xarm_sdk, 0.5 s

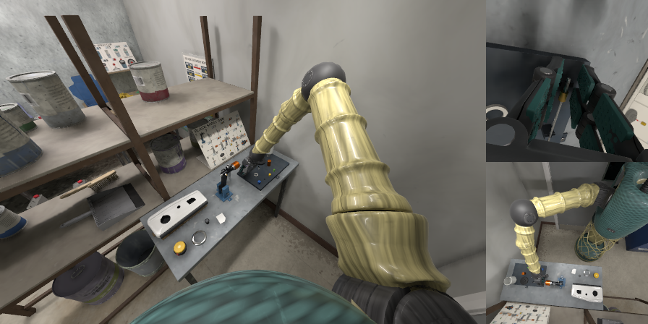R 852 -281 31, 39 20 -90, 80 41 44, 20. Base. Head -19 42. Camera 130 -28 801, 70 -24 -67, -32 -95 0
arm.set_servo_cartesian([852.0, -281.2, 31.0, 154.0, -0.2, 117.0])
arm.set_gripper_position(152)
base.move(0.0, 0.0, 0.0)
head.move(-18.9, 41.9)

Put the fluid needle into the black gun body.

arm.set_servo_cartesian([851.8, -281.3, 31.1, 153.7, 0.2, 117.0])
arm.set_gripper_position(1)
base.move(-0.1, 0.0, 0.0)
